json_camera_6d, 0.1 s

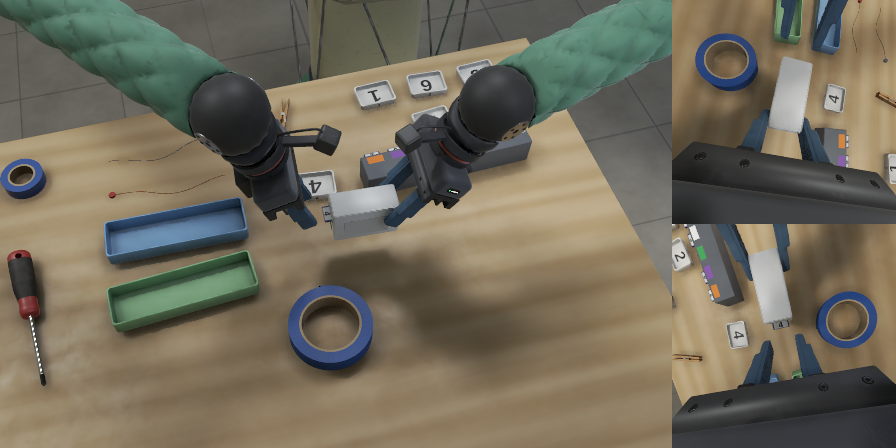R -42 -22 1018, 35 46 82, 18 82 -54, 32. L 73 -28 1050, -55 54 63, -19 -82 54, 40. Camera 1779, -1 -55 -84
{"right": {"position": [-0.042, -0.022, 1.018], "rotation": [0.921, -0.333, -0.202, 0.179, 0.822, -0.540], "gripper": 0.032}, "left": {"position": [0.073, -0.028, 1.050], "rotation": [-0.812, -0.179, -0.555, -0.189, -0.820, 0.540], "gripper": 0.040}}

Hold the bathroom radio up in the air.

{"right": {"position": [-0.039, -0.022, 1.018], "rotation": [0.921, -0.334, -0.202, 0.180, 0.823, -0.539], "gripper": 0.032}, "left": {"position": [0.073, -0.035, 1.038], "rotation": [-0.811, -0.180, -0.556, -0.188, -0.821, 0.539], "gripper": 0.030}}
